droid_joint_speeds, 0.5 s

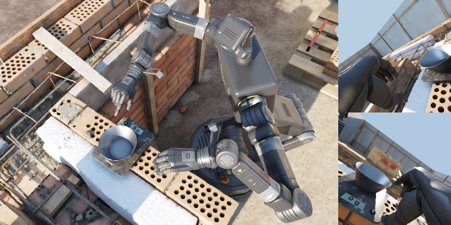R joints 108 35 -89 106 -131 24 -128, 574 63 90, 35 53 -77, 50 59 64, 50, tips 15 3 124, 15 91 128, 6 43 75, -10 40 66, -22 39 59. L joints 151 99 -101 132 76 -60 32, 448 358 163, 55 -7 -83, -82 12 -56, 34, tips 15 -23 124, 21 -71 125, 4 -71 125, -12 -71 121, -28 -74 109. Torso joints 153. Camera 476 746 1111, -7 -53 -85, -99 17 -2

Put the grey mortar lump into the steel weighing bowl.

[0.18, -0.31, -0.15, -0.57, 0.83, 0.16, -0.17, 0.72, 0.003, 0.026, -0.028, 0.002, -0.024, -0.037, 0.000, 0.000, 0.000, 0.000, 0.000, 0.000, 0.000, 0.000, 0.000, 0.00, 0.00, 0.00, 0.00, 0.00, 0.00, 0.00, 0.65, 0.000, 0.000, 0.000, 0.000, 0.000, 0.000, 0.000, 0.000, 0.000, 0.000, 0.000, 0.000, 0.000, 0.000, 0.000, 0.000]
